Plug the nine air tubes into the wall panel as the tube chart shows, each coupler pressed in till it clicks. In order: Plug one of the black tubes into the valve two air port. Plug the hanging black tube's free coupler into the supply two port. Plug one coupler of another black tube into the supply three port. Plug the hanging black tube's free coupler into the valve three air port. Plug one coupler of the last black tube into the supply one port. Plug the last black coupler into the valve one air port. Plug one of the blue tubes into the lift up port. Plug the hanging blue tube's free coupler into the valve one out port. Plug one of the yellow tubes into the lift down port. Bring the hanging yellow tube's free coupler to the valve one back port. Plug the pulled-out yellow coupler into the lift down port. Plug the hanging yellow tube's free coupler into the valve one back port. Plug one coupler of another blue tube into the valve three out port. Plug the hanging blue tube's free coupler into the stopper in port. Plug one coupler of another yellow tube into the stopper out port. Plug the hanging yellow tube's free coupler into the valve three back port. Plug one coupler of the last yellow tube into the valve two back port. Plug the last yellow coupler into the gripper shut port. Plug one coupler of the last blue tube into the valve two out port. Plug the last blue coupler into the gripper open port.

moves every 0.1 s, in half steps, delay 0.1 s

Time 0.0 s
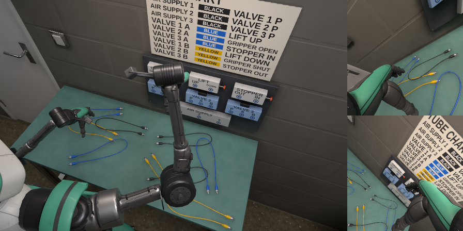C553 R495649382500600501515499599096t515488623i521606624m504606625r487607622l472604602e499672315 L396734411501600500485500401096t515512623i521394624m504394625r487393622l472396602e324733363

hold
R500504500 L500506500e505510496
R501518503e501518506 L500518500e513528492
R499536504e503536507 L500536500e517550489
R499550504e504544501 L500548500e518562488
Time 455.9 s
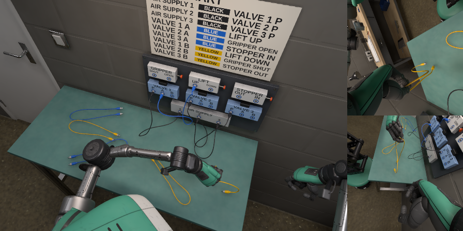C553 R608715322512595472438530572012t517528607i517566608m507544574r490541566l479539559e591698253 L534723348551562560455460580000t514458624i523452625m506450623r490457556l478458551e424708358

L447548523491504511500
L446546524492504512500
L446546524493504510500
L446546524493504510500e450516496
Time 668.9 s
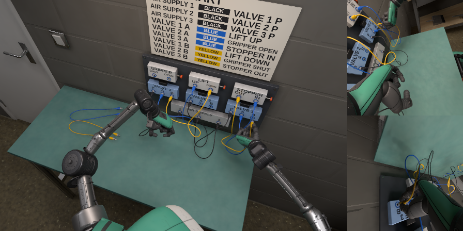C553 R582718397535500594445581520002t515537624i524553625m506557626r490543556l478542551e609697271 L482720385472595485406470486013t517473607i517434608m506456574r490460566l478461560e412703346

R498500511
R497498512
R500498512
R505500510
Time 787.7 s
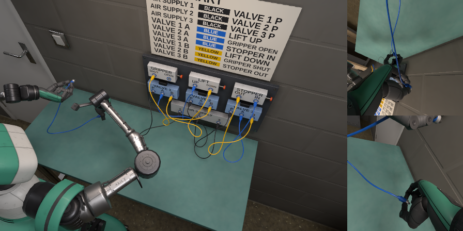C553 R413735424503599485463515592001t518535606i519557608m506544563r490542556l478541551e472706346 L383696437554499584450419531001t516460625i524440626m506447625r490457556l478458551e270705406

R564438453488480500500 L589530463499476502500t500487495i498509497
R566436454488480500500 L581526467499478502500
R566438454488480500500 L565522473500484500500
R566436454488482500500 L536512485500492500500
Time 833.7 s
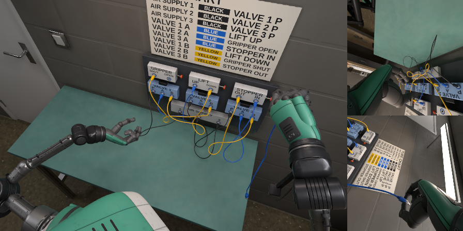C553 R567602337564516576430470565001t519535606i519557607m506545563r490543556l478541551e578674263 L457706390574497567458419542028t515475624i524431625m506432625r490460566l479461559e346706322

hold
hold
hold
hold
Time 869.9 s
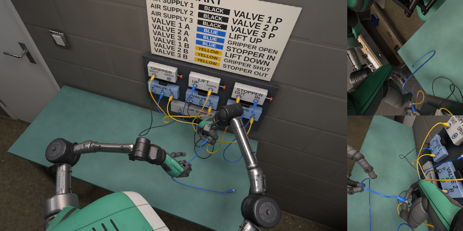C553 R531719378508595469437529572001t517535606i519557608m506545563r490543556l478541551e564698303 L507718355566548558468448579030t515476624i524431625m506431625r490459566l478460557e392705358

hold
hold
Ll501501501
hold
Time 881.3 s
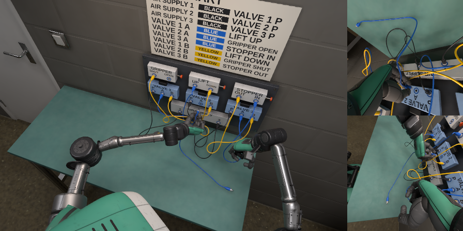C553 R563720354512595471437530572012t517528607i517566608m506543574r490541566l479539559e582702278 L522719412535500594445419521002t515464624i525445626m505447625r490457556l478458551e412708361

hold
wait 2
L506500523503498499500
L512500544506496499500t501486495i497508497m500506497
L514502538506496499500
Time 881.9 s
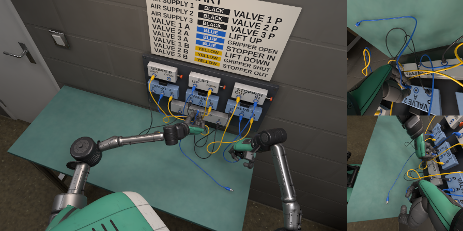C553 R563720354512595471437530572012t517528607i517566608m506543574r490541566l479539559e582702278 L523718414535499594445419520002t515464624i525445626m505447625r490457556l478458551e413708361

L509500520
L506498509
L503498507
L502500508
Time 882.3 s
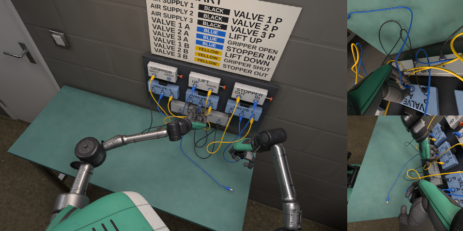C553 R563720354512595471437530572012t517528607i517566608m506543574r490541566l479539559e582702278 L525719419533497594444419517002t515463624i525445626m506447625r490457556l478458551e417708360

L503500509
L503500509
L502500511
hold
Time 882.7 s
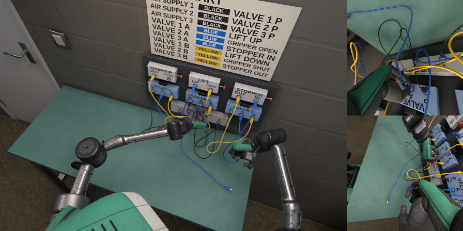C553 R563720354512595471437530572012t517528607i517566608m506543574r490541566l479539559e582702278 L525718420533497594444419517002t515463624i525445626m506447625r490457556l478458551e418708360

L502500508
hold
hold
hold
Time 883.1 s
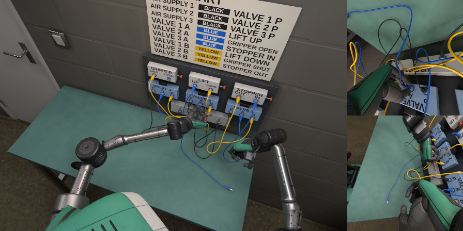C553 R563720354512595471437530572012t517528607i517566608m506543574r490541566l479539559e582702278 L525718420533497594444419517002t515463624i525445626m506447625r490457556l478458551e418708360

hold
L503498507
L502500508
L499500509
L499500509
L502500508
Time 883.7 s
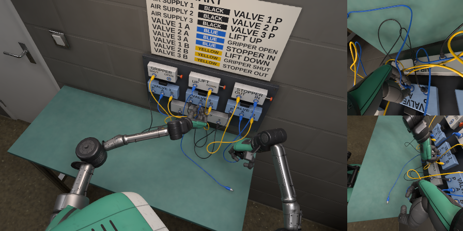C553 R563720354512595471437530572012t517528607i517566608m506543574r490541566l479539559e582702278 L525718420533497594444419517002t515463624i525445626m506447625r490457556l478458551e418708360

hold
hold
L502500508
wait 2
L499500504t501488496i498507497m500504498r500500501
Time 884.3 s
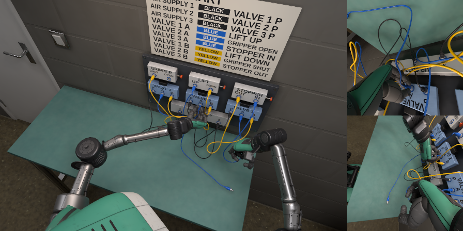C553 R563720354512595471437530572012t517528607i517566608m506543574r490541566l479539559e582702278 L525718420533497594444419517002t515463624i525445626m506447625r490457556l478458551e418708360

L499500502t501494498i499502499m501499499r500501502l501501503
L498500499497500501500t500501499i500497499m501494500r500501505l501502507
L496498495497502501500t500504500i500495500m501493501r500502505l500502505
L495498490497502501500m500493501
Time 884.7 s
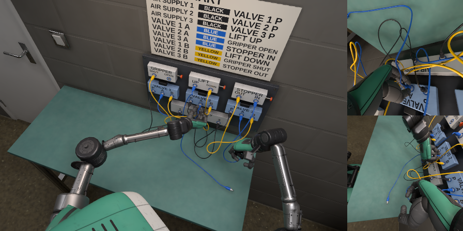C553 R563720354512595471437530572012t517528607i517566608m506543574r490541566l479539559e582702278 L525718420533498594444419518004t515464624i525443626m506445624r490458559l479460554e417708360

L494498487497502501500i499497500m500494501r500500502l500500502e490490501
L495498492r500500502
Li499500500r500500502
Lr500500502l501500501
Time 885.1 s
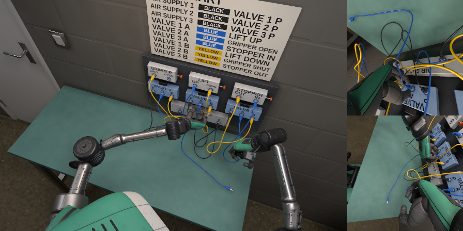C553 R563720354512595471437530572012t517528607i517566608m506543574r490541566l479539559e582702278 L524718418535499594444419520013t515467624i524439625m506438625r490459563l478461558e416707360

Lr500500502
hold
Lr500501501l500500501
Lm500500501r500501501
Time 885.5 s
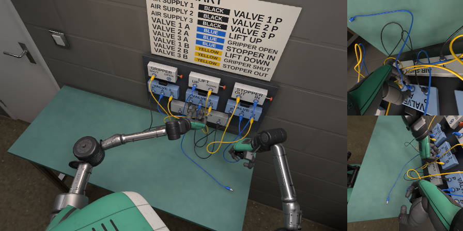C553 R563720354512595471437530572012t517528607i517566608m506543574r490541566l479539559e582702278 L524718418535500594444419520013t515467624i524439626m506438625r490459565l479461559e416707360

Li500502500
Lt500496500i500506500m500505500
Lm500506499
Lt500496500i500506499m500506499
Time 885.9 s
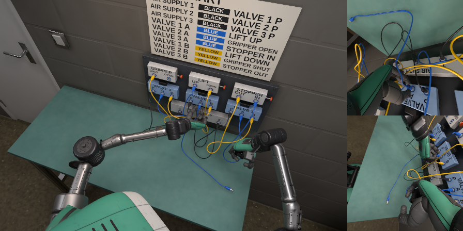C553 R563720354512595471437530572012t517528607i517566608m506543574r490541566l479539559e582702278 L524718418535500594445419520008t515466624i524442626m506441626r490460566l479461560e416707360

Lt500496500i500507499m500505500
Lt500496500i500501499m500504500
Lt500501500m500505500
Li499499500m500505500
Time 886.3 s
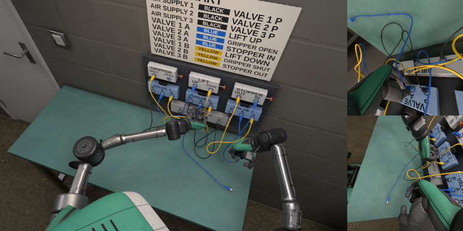C553 R563720354512595471437530572012t517528607i517566608m506543574r490541566l479539559e582702278 L524718418535500594445419520001t515463625i524446625m506448625r490460566l479461560e416707360

Lm500505500
L501498503t500495499i500501500m500501499
L500498507t501489498i499503499m500502498r500500498l500500498
Lt501485495i499506497m499503497r500500497
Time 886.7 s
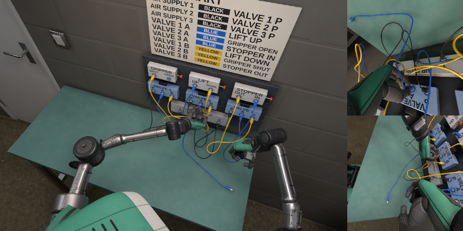C553 R563720354512595471437530572012t517528607i517566608m506543574r490541566l479539559e582702278 L524718418535500594445419520000t515463624i524446625m506452625r490460566l479461560e416707360

L501500506t501486495r500500497l501500497
Lt501487495m499504498r500500497
Li498507498r500500497l501499497
Lr500500497
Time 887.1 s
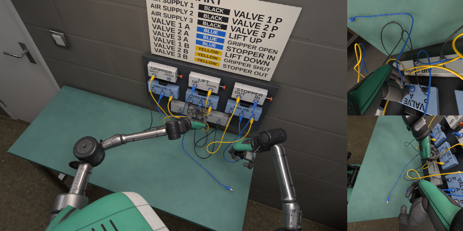C553 R563720354512595471437530572012t517528607i517566608m506543574r490541566l479539559e582702278 L524718418535500594445419520000t515460624i524445625m505452624r490460562l479461557e416707360

Lr500500497l500500498
Lt502488496r500500497l500500498
hold
L502498508r500499498l500499498
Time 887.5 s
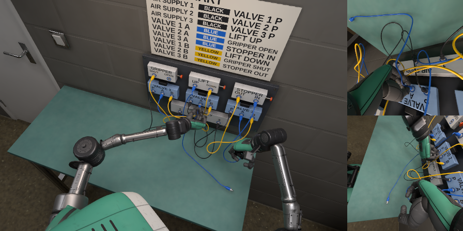C553 R563720354512595471437530572012t517528607i517566608m506543574r490541566l479539559e582702278 L524718418535500594445419520000t514460624i524445626m505452624r490460559l479460554e416707360

L502498511
L503500517
L504500519r499499499l500499499
L505500522
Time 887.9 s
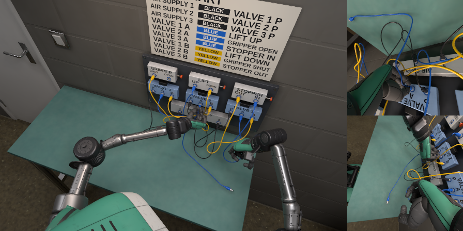C553 R563720354512595471437530572012t517528607i517566608m506543574r490541566l479539559e582702278 L525718419535500594445419520000t514460624i524445625m505452624r491459557l479459552e416707360

hold
Lr500498499
hold
hold
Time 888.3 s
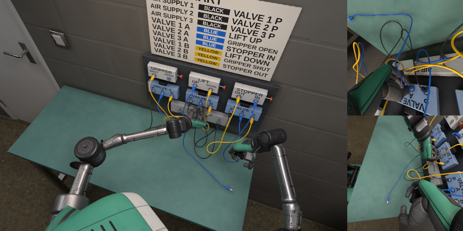C553 R563720354512595471437530572012t517528607i517566608m506543574r490541566l479539559e582702278 L525718420535500594445419520000t514460624i524445625m505452624r490458556l478458551e417707360

hold
hold
L499500509
L498500503
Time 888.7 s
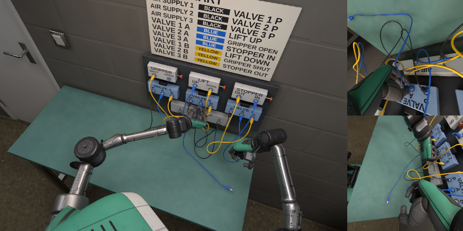C553 R563720354512595471437530572012t517528607i517566608m506543574r490541566l479539559e582702278 L525718420535500594445419520000t514460624i524445625m505452624r490457556l478458551e417707360

L497500501
L497498498500500500500
L497498498
Lt502492497i499505498m501502499
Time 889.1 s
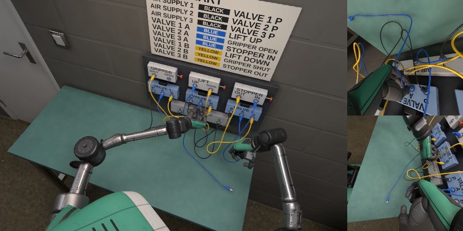C553 R563720354512595471437530572012t517528607i517566608m506543574r490541566l479539559e582702278 L525718419535500594445419520000t514459624i524445625m505452624r490457556l478458551e416707361

Lt501496499i499503499m501500500r500500501
L498500499l500501501
Lt501494498m500501499r500501502
Lt501493497i499505498m500502499r500500501
Lt502492497r500500499l501500499
hold
Ll500499499
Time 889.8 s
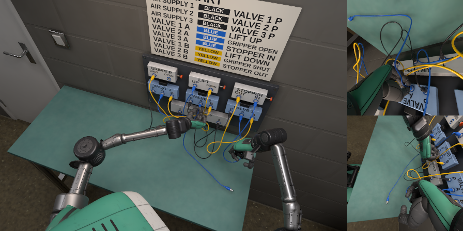C553 R563720354512595471437530572012t517528607i517566608m506543574r490541566l479539559e582702278 L525718419535500594445419520000t515459624i524445625m506452624r490457557l478459552e416707360

Lt501498499i500500499m500496500r500501502l500500501
Lt500508500i500492500m500488501r500501504l501502505
Lt500515501i501487500m500481502r500501506l501502507
Lt500515501i500487500m500486501r500501504
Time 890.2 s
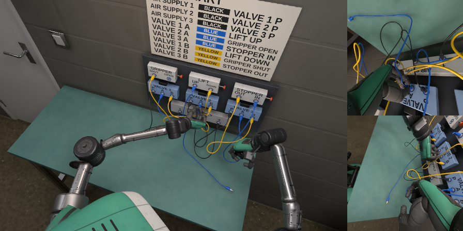C553 R563720354512595471437530572012t517528607i517566608m506543574r490541566l479539559e582702278 L524718419535500594445419520004t515463623i524441625m506446624r490458559l479460554e416707360

Lm500485501l500500504
Li499498500m500489500r500500502
Lt500501500m500490501
Lr500500502
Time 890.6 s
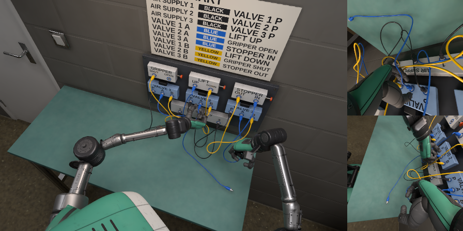C553 R563720354512595471437530572012t517528607i517566608m506543574r490541566l479539559e582702278 L524718419535500594445419520029t515475624i524431625m506431625r490459563l479461559e416707360

L499500497r500500502
L498500492m500499500
L493500478m500500501r500501501
L486498462m500501500
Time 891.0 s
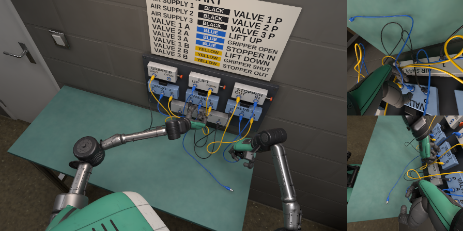C553 R563720354512595471437530572012t517528607i517566608m506543574r490541566l479539559e582702278 L524718418535500594445419520031t515475624i523432625m506427625r490459565l479461560e416707360

L482494450m500502500
L479490441m500502500
L475484431m500503500
L476478427i501500500
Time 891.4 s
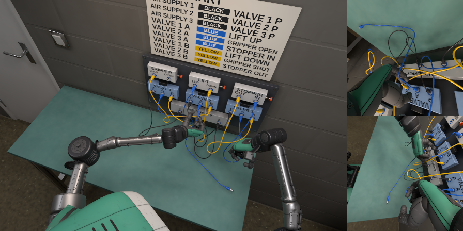C553 R563720354512595471437530572012t517528607i517566608m506543574r490541566l479539559e582702278 L520717407535500594445419520030t515475624i523431625m506429625r490460566l479461560e411707361

L483478431m500502500
L492482440
L497488460
L498492477
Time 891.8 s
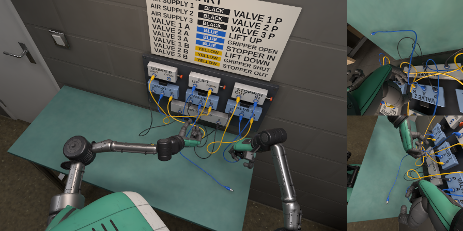C553 R563720354512595471437530572012t517528607i517566608m506543574r490541566l479539559e582702278 L517713393535499594445419520029t515475624i524431625m506431625r490460566l479461560e407705361

hold
Li499500500
L500500500
hold
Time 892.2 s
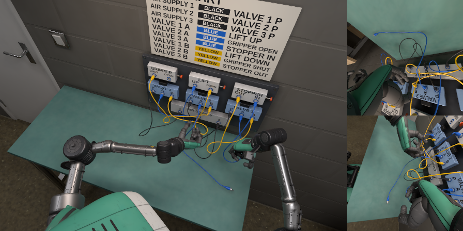C553 R563720354512595471437530572012t517528607i517566608m506543574r490541566l479539559e582702278 L516713392535500594445419520029t515475624i524431625m506432625r490460566l479461560e407705361

hold
hold
hold
R499514497503510499500
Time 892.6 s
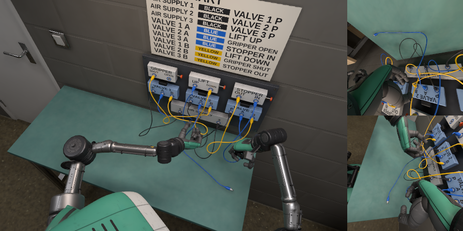C553 R563720354512595471437530572012t517528607i517566608m506543574r490541566l479539559e582702278 L516713391535500594445419520029t515475624i523431625m506432625r490460566l479461560e407705361

R501528496506522499500
R501540491508530498500
R502544489511534498500
R502548489511534498500
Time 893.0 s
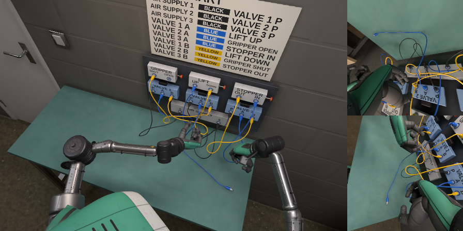C553 R563727353508596474450527583012t517528607i517566608m506543574r490541566l479539559e584705273 L516713391535500594445419520029t515475624i523431625m506432625r490460566l479461560e407705361

R501548491511536498500
R501548491513536499500
R499548490513536499500
R499548490510536499500
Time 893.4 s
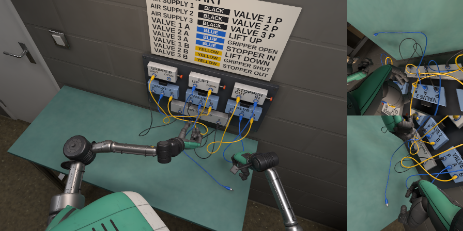C553 R564736352504598480471521594012t517528607i517566608m506543574r490541566l479539559e587708262 L516713392535500594445419520029t515475624i523431625m506432625r490460566l479461560e407705361

R501548491510534499500
R501548491511534498500
R499548490511536498500
R499546490511536498500
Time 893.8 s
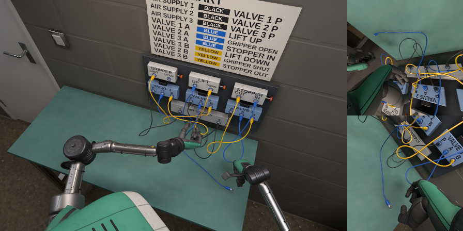C553 R564748350501599488500512599012t517528607i517566608m506543574r490541566l479539559e588710253 L516713391535500594445419520029t515475624i523431625m506432625r490460566l479461560e407705361

R499546490511536498500
R499548490511536498500
R501546491510534499500
R500538493508526498500
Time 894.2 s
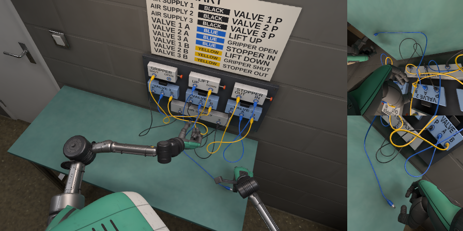C553 R564758348500600496527504596012t517528607i517566608m506543574r490541566l479539559e588712247 L516713391535500594445419520029t515475624i523431625m506432625r490460566l479461560e407705361

R499526494506518499500
R499514497504512501500
R499506497
R499502497501502498500
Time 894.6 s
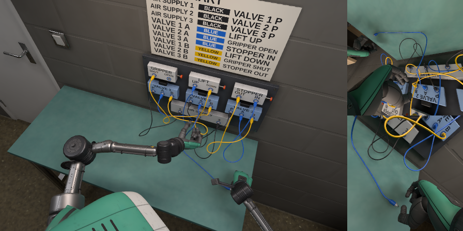C553 R564763348500600500538500592012t517528607i517566608m506543574r490541566l479539559e588713246 L516713391535500594445419520029t515475624i523431625m506432625r490460566l479461560e407705361

hold
R500500500500500500500
hold
hold
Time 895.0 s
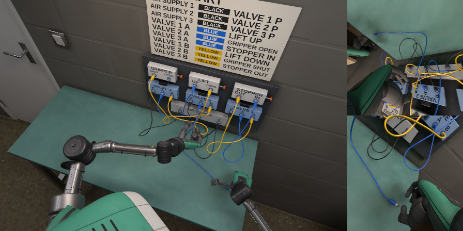C553 R564763347500600500539500592012t517528607i517566608m506543574r490541566l479539559e588713246 L516713391535500594445419520029t515475624i523431625m506432625r490460566l479461560e407705361

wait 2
R495536504
R493570507500502500500
R494564506e499510516
R499538502
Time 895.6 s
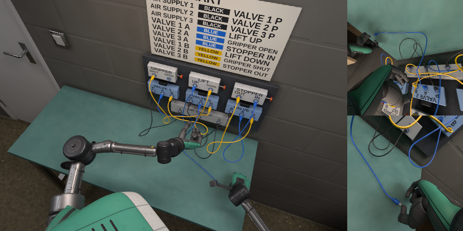C553 R563771348500600500539500592012t517528607i517566608m506543574r490541566l479539559e587715247 L516713391535500594445419520029t515475624i523431625m506432625r490460566l479461560e407705361

R500520500
R499518497
R498510499
hold
